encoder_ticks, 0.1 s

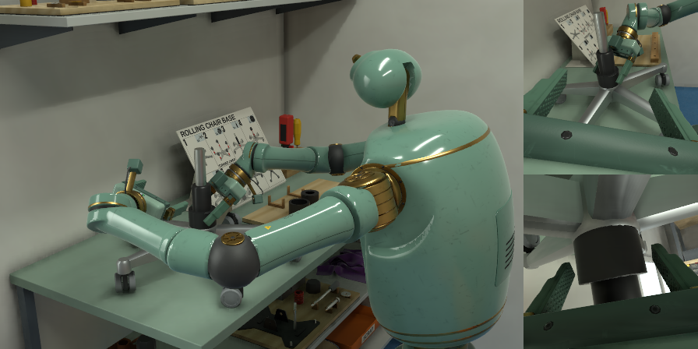R joints 83 20 -69 96 74 -63 -146, 618 60 142, 45 64 -62, -82 58 0, 94. L joints 87 69 -66 82 -44 86 -126, 561 295 278, 14 -98 -16, -94 -8 -34, 100. Torso joints 200. Base. Camera -261 1361 750, 45 -84 -31, -88 -47 -2
2990,2281,1263,3135,2887,1326,387,94,3038,2838,1294,2982,1548,3023,618,100,200,0,0,2048

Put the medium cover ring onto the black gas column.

2990,2285,1263,3141,2887,1325,390,94,3038,2838,1294,2982,1548,3023,618,100,200,0,0,2048
